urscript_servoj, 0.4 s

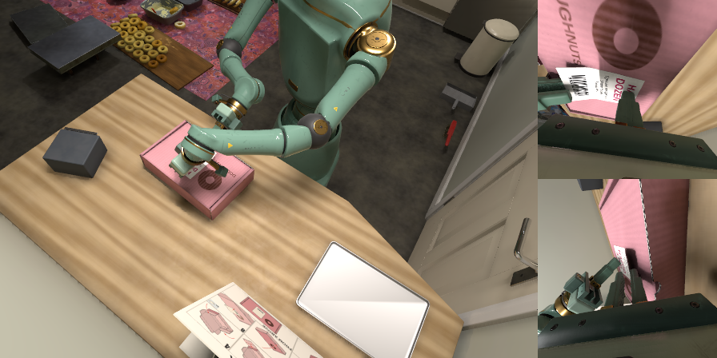R joints 60 -6 -68 88 13 -85 -6, 595 144 83, 87 28 -41, -39 -13 -91, 12. L joints 87 24 -60 53 114 -99 -18, 686 175 76, 13 -41 -90, 95 31 0, 0. Torso joints 239. Base. Camera 829 704 873, -35 -39 -85, -83 55 8
servoj([1.0484, -0.1028, -1.1861, 1.5274, 0.2253, -1.4806, -0.1108]) # right
rq_move(227) # right
servoj([1.5111, 0.4195, -1.0398, 0.9177, 1.9838, -1.7329, -0.3211]) # left
rq_move(255) # left
set_torso([0.239])
set_base([0.000, 0.000, 0.0000])

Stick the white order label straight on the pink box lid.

servoj([0.9993, -0.0892, -1.1553, 1.6726, 0.2574, -1.6142, -0.1203]) # right
servoj([1.5071, 0.4152, -1.0402, 0.9106, 1.9796, -1.7278, -0.3273]) # left
set_base([0.000, 0.000, -0.0001])
